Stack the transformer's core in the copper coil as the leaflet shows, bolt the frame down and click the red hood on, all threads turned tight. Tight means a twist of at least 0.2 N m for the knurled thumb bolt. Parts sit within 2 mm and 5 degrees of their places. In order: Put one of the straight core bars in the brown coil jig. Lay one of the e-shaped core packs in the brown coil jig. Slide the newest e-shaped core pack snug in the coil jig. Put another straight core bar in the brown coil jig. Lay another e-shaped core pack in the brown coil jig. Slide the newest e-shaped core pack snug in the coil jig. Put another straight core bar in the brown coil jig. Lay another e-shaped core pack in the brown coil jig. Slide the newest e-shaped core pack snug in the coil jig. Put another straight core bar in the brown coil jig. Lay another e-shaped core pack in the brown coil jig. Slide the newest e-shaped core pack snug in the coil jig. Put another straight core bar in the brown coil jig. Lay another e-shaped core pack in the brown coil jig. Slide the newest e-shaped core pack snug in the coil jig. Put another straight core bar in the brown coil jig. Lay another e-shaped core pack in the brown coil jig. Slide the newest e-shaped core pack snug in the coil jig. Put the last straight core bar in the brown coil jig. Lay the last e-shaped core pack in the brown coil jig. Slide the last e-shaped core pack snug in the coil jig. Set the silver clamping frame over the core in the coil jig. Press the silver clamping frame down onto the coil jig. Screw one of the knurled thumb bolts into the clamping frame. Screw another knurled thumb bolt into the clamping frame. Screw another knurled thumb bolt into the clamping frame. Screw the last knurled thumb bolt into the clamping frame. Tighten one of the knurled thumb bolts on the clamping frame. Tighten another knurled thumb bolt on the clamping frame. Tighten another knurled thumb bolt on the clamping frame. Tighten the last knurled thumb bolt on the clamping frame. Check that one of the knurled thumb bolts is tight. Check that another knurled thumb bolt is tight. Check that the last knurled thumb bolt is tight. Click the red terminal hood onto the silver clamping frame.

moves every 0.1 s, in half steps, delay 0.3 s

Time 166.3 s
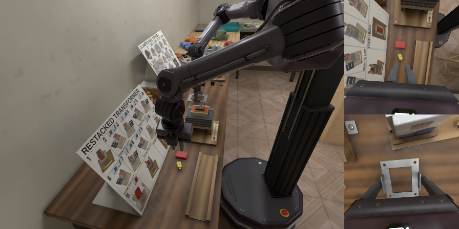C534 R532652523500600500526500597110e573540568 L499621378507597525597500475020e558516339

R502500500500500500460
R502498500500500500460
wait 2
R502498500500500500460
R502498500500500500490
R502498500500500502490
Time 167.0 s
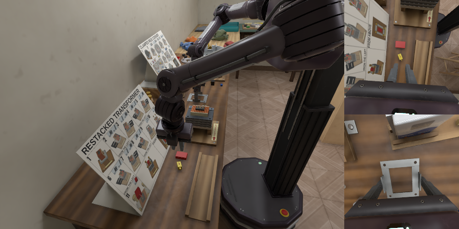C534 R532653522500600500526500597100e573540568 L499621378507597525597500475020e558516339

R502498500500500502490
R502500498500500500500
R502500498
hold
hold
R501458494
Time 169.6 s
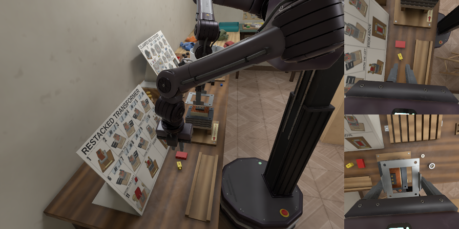C534 R526610443498600504526496597099e537509509 L499621377507597525597500475020e558516339

R504506503
hold
hold
R502498502
R502504500
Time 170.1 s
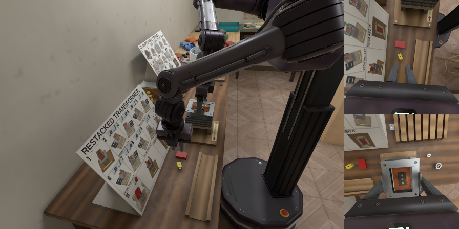C534 R526616437494599510526492596099e536512496 L499621378507597525597500475020e558516339

R502508502
R502508502
R502508502
R503506505
R501502508
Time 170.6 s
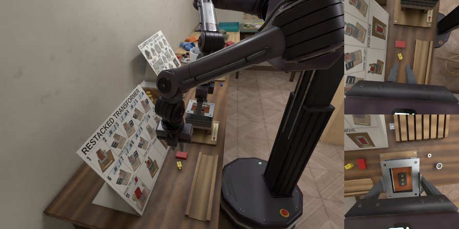C534 R526617437494599510526492596099e536513495 L499621377507596525597500475020e558516339

R501500508498500498500
R501502506493500495500
R501506504487500494500
R502506502485500493500
R502506502489500494500
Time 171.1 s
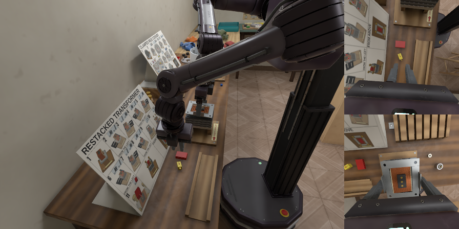C534 R526619438495599509526493596099e536514496 L500621377507596525597500475020e558516339

R502508500
R504510499
R504508501
R502508502
R502506502
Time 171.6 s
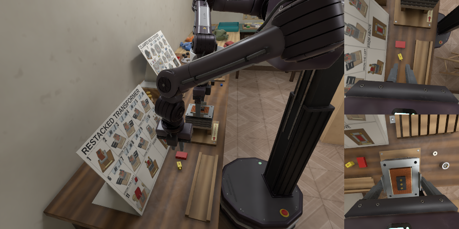C534 R526621438500600500526500597099e535517503 L499621378507597525597500475020e558516339

R502504502
hold
hold
R502498502500500500500
hold
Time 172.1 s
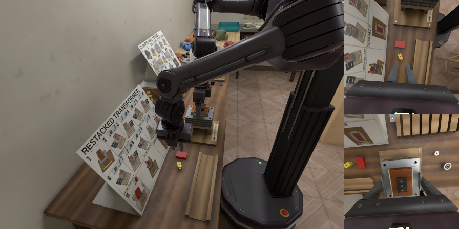C534 R526623438500600500525500597099e535518503 L499621377507597525597500475020e558516339

hold
hold
R502498500500500500511
hold
hold
R504498503
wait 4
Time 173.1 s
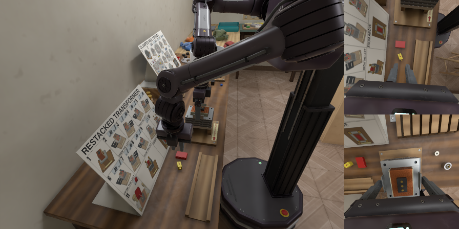C534 R526623438500600500525500597110e535518503 L499621377507596525597500474020e558516339

R502516502
R504534503
R504540503
R502538502
R502538502
R504536501
R504522503
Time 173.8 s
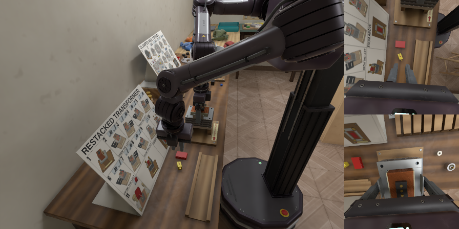C534 R526629438501600500525500597110e535522502 L499621377507596525597500475020e558516339

hold
hold
hold
R502498500500500502460
R502498500500500500460
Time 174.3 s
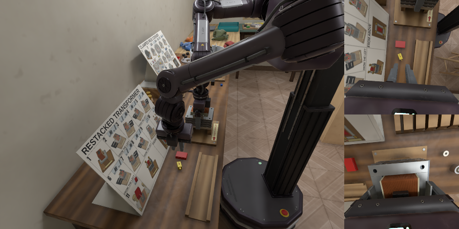C534 R526637438500600500525500597110e535527500 L499621377507596525597500475020e558516339

R502498502500500500460
R502498502500500500460
R502498502500500500460
R502498502500500500490
R502498502500500500490
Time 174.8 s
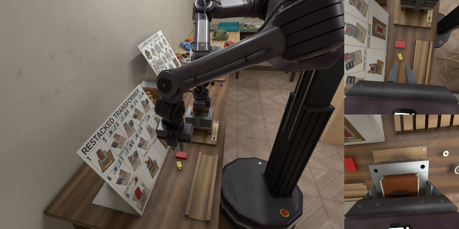C534 R526637438500600500525500597100e535527500 L499621377507596525597500475020e558516339

R502498502500500500490
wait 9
R502498502500500500510
hold
hold
hold
hold
hold
R504486503
R502462502
R502442502
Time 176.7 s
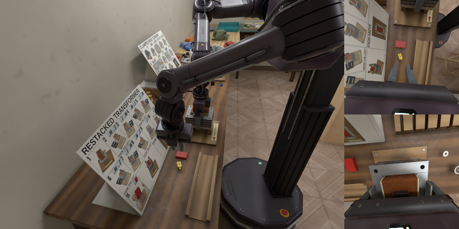C534 R526637438500600500526500597110e535527500 L499621377507597525597500475020e558516339

R504428503
R504422503e504450511
R502420502
R502438500500500500500
R502470502
